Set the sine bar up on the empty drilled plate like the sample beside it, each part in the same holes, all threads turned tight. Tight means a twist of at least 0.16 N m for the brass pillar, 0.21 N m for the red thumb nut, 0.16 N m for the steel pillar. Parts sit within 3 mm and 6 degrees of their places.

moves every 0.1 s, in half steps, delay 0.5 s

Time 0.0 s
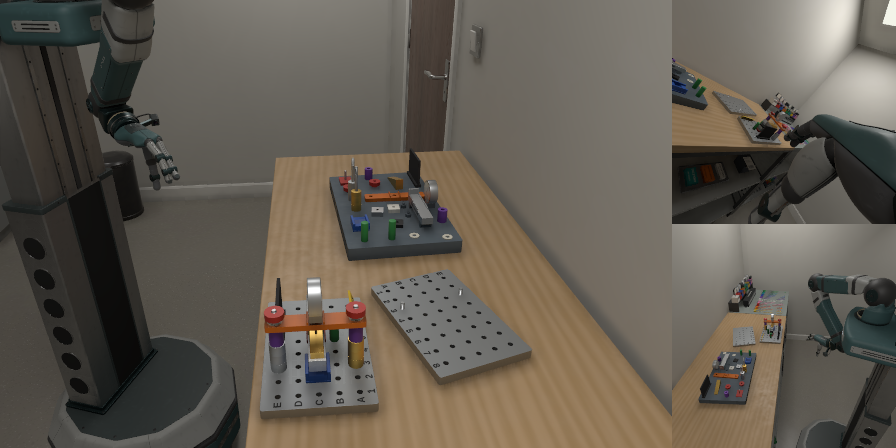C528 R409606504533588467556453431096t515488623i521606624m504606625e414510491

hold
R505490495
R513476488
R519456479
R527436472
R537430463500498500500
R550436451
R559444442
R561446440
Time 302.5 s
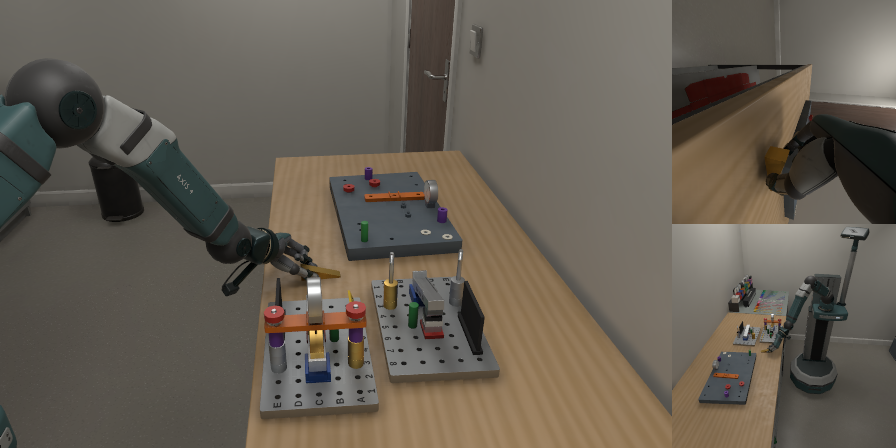C528 R485645476573567511489496599011t515528624i515565625m507543574e420538399

Rt502513496i503486495m500500497
Rt502515496i503485495
R500500500m500500497
Rm500500497
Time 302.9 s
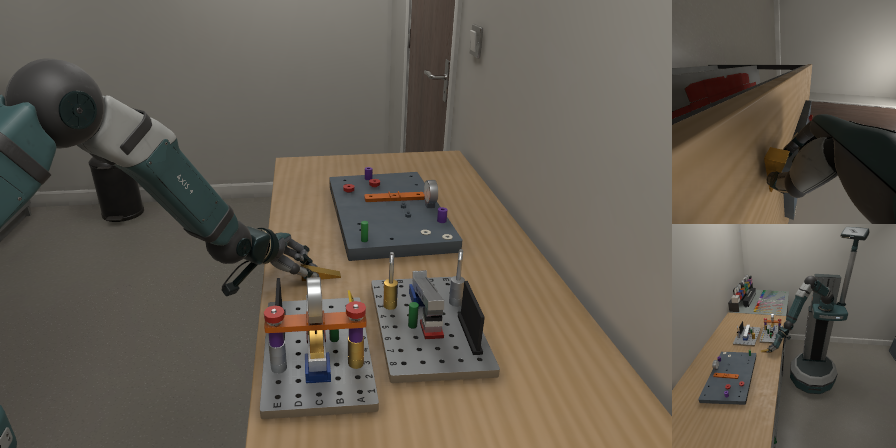C528 R485645476573567511489496599008t515530624i515562626m507543574e420538399

Rt501515495m500500497
Rm500500497
R500498500501502504500
R500498500499506514500t502515495m500500497
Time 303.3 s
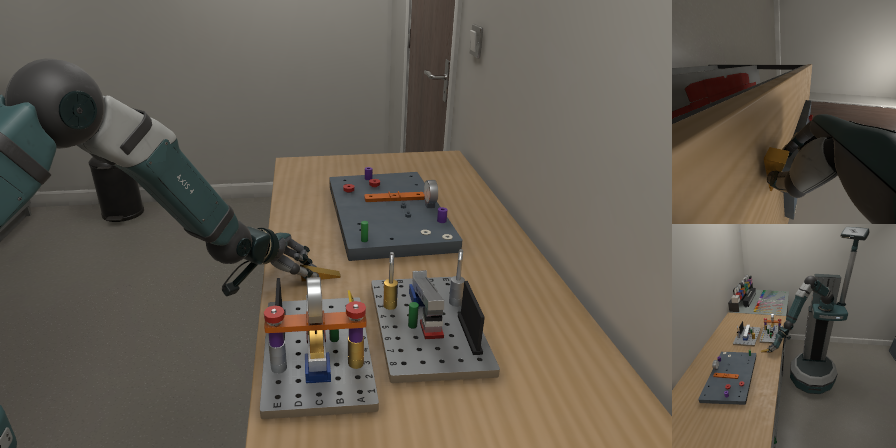C528 R485645476573567511489496599006t515530624i517560625m507544571e420538399

R501496502499510520500
R503496503498512523500m500500497
R504496502500514524500
R504496502500516524500
R504496502500516524500i501486495m500501499
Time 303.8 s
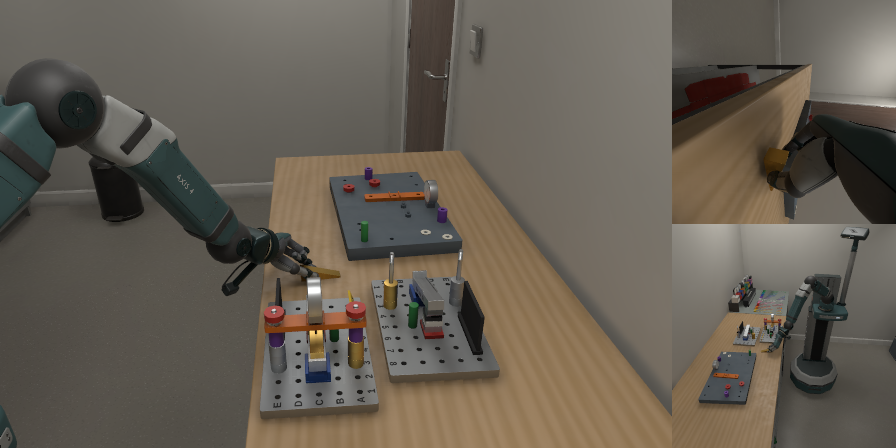C528 R485645476573568510490496599006t515531624i517560625m507544567e420538399

R504496502501516523500
R504496502503518521500
R503496500504520523500
R503498500504522523500
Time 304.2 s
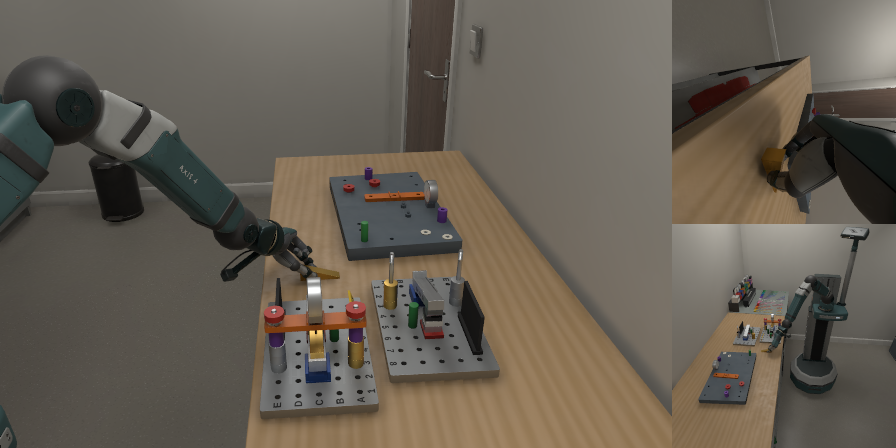C528 R485645476562578504499496600006t516531624i517560625m507544564e420537398

R504498502504522523500
R504498502506524522500
R503498500506524522500
R504498499508526522500
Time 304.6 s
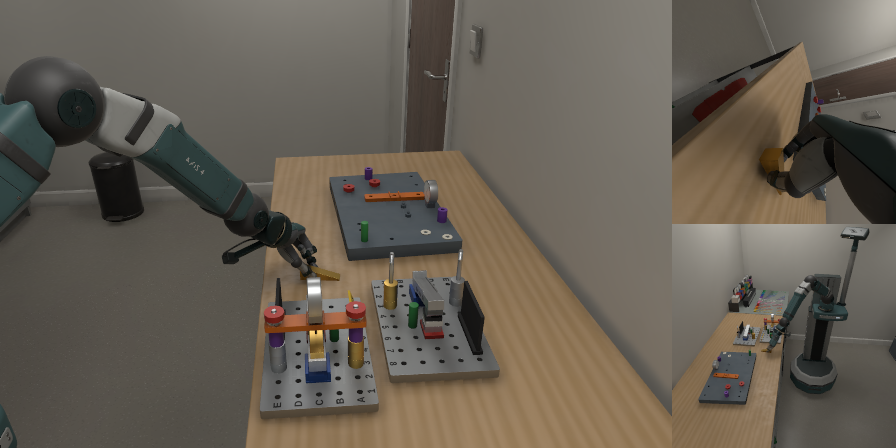C528 R485645476548588498512496599007t516531624i516560625m507545563e420538398

R504498499510528521500
R504498499510528521500
R503498500510528521500
R502498499511528519500
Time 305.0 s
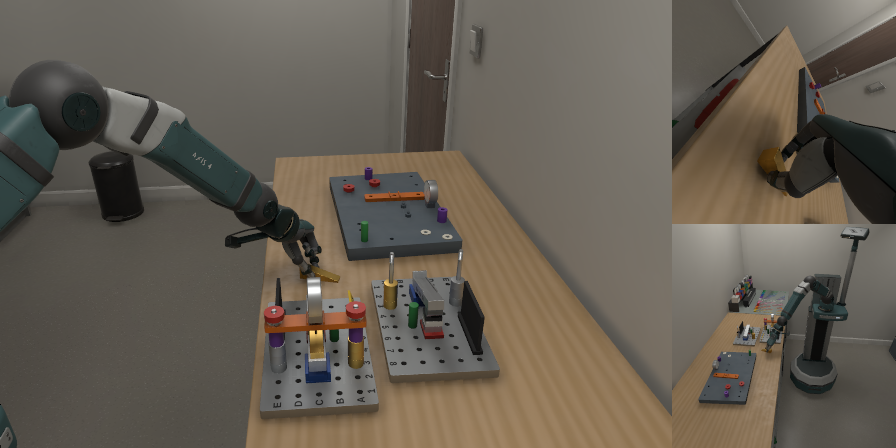C528 R486645476532595494529496596007t516531624i516560625m507545563e421539398

R503498497513530518500
R505498496514530517500
R503500497516530515500
R502500496516530515500
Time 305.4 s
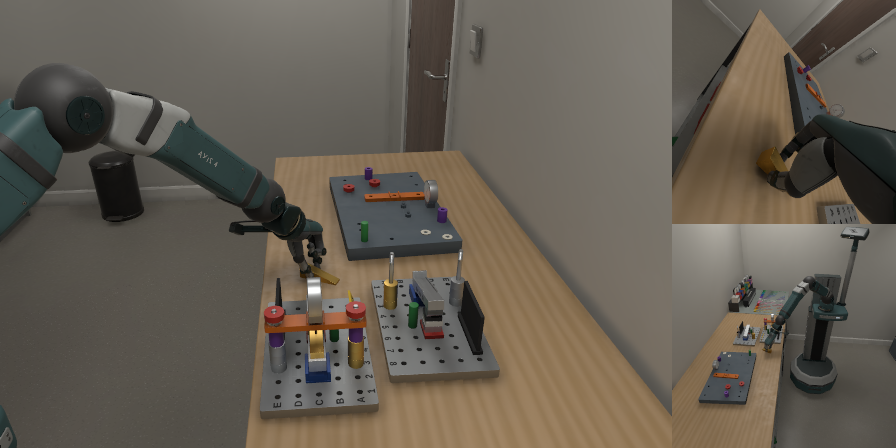C528 R486645476516599496547496588007t515531624i516560625m507545563e422540397

R502500496516530515500
R502500496513522512500
R502500499507512505500
hold
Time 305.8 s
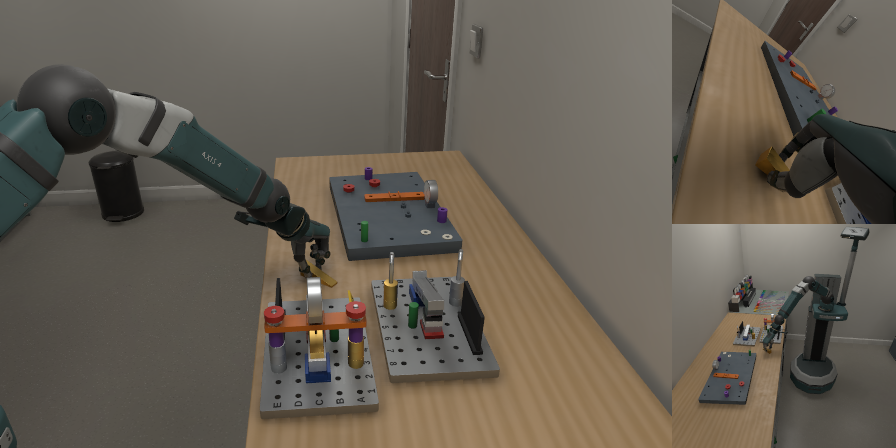C528 R486644476502600503566497575007t515531624i516560625m507545563e423540397

R500498500500500500500
hold
hold
R497500500
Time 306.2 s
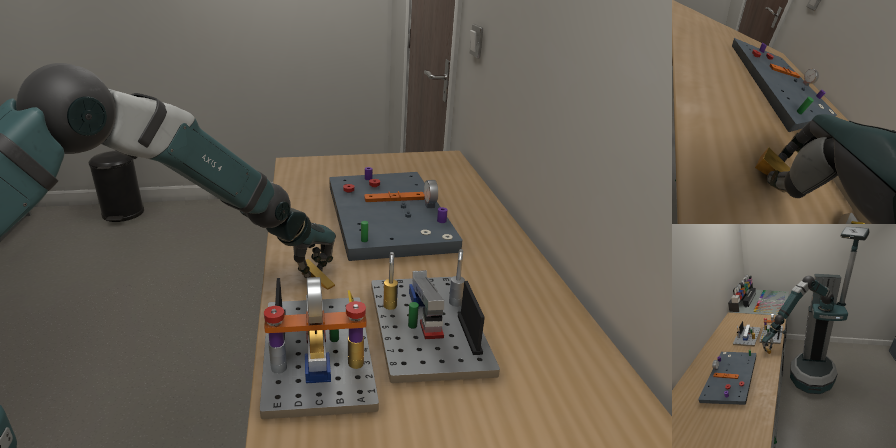C528 R486645476493599515580497560007t515531624i516560625m507545563e424539396

R497492500
R498476501
R500456500
R500434500
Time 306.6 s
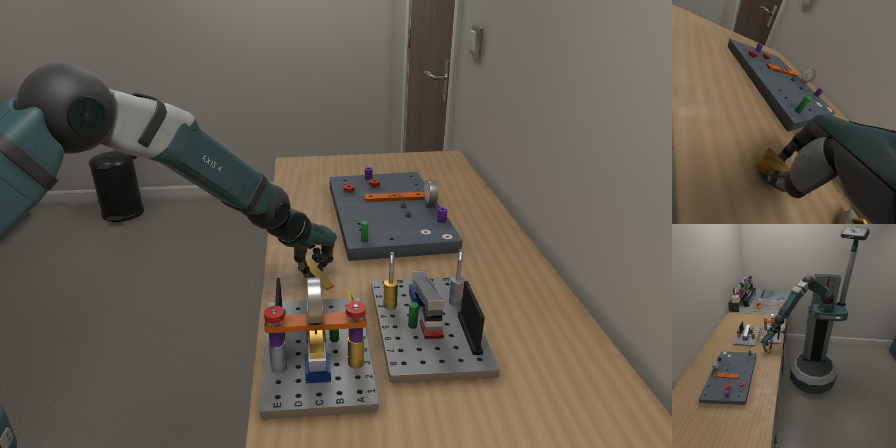C528 R486644476493598516580496559007t516531624i516560625m507545563e424539396

R502412496
R505398488
R511398470499502498500
R519406449496504498500
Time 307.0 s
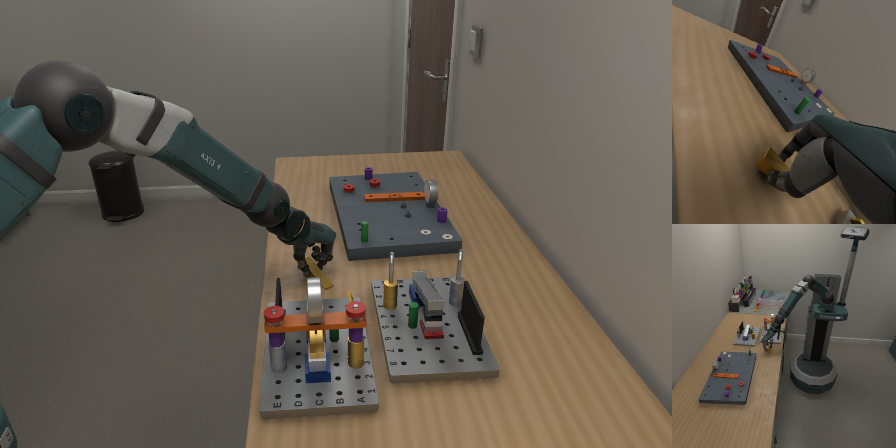C528 R486643476493598516580497559007t516531624i516560625m507545563e423538395

R525426428495504497500
R530450413495506497500
R534470402493508495500
R535484398492508497500
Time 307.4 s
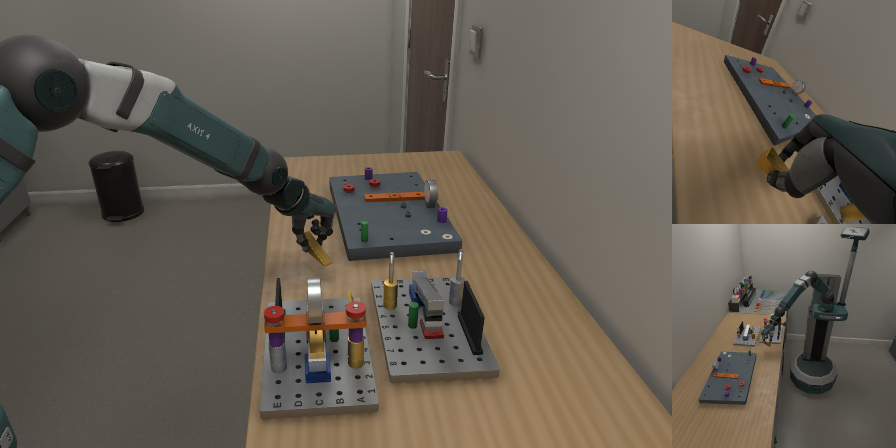C528 R487626475493599516581496559007t516531624i516560625m507545563e419530390

R536494395492508497500
R537498393492508497500
R537496393492508497500
R537496393492510497500
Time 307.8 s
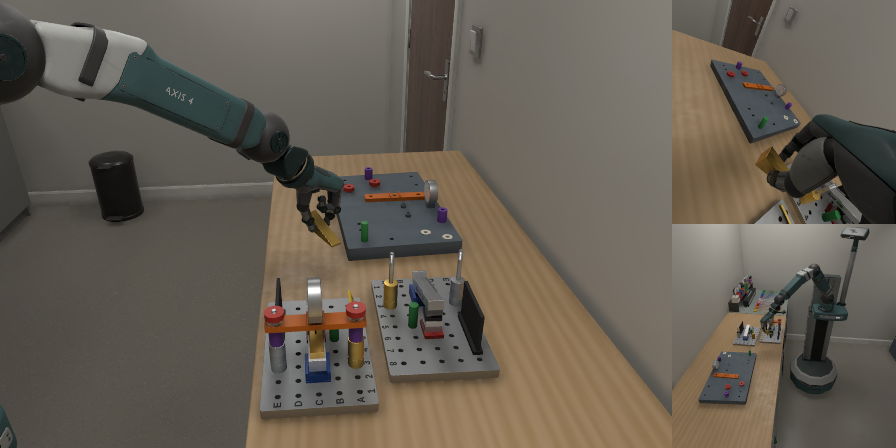C528 R491610461496599513582496557007t516531624i516560625m507545563e415520380

R537496393492510497500
R537494393493510495500
R537496393492510497500
R537496393492510497500
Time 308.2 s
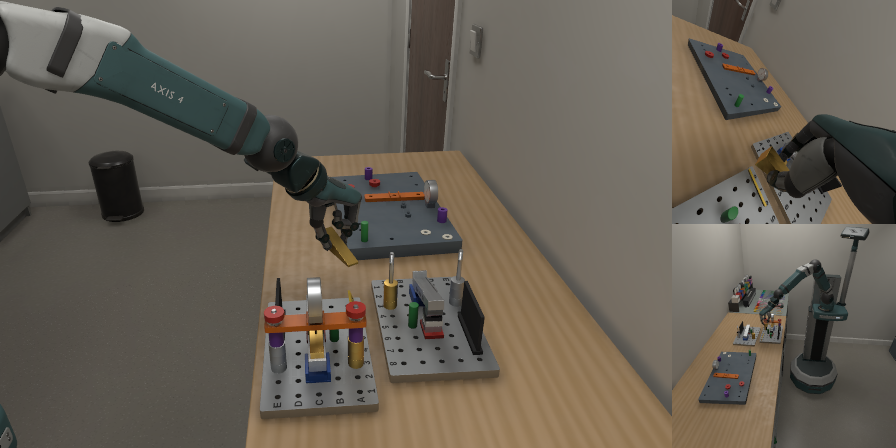C528 R499608439499600508586497552007t516531624i516560625m507545563e414515370

R539496392492510497500
R539496392492510497500
R536496392492510497500
R534494393492512497500
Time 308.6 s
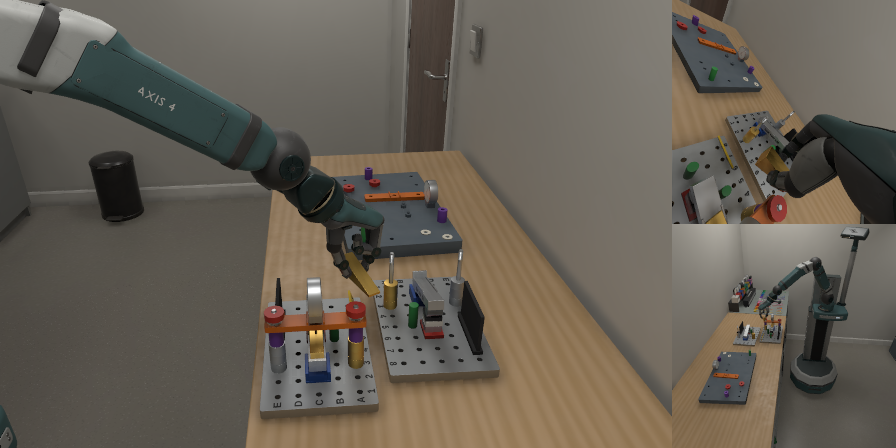C528 R506608417502600503589497546007t516531624i516560625m507545563e414512363

R534494399493510498500
R530496413493508498500
R525498431495506497500
R518498450496504498500
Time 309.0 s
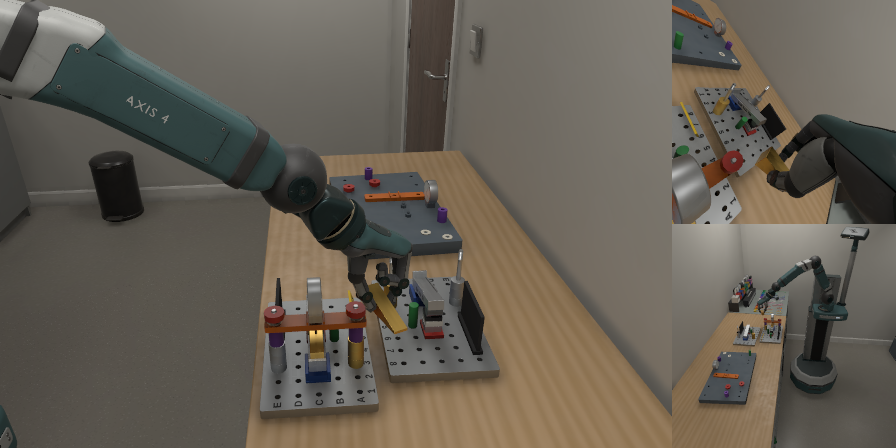C528 R514607395505600497592497539007t516531624i516560625m507545563e415511356

R508496469497504500500
R502498485
hold
hold
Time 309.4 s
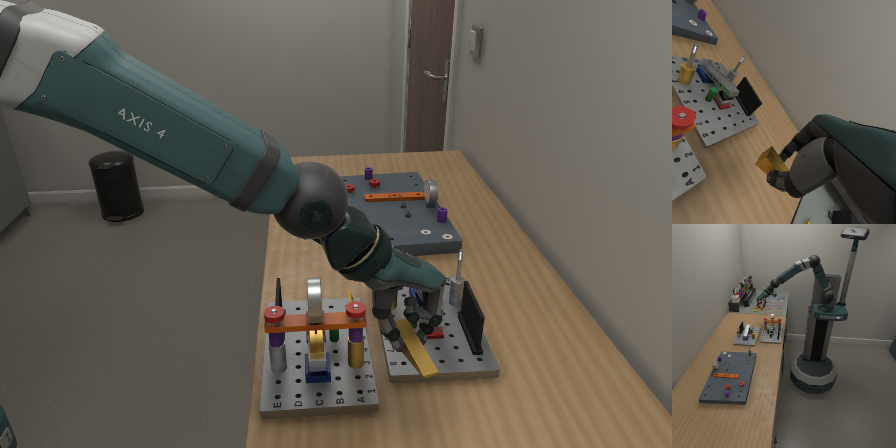C528 R521607375506599492595497532007t516531624i516560625m507545563e417511351

hold
R500498500 B502500500
B507500500
B516500500
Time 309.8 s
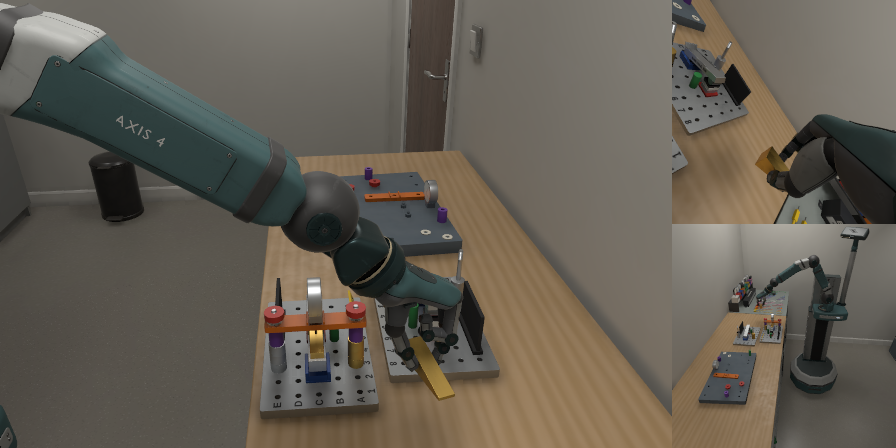C528 R523606368506599490595497530007t516531624i516560625m507545563e417512349

B525500500
B533500500
B540500501
B547500501
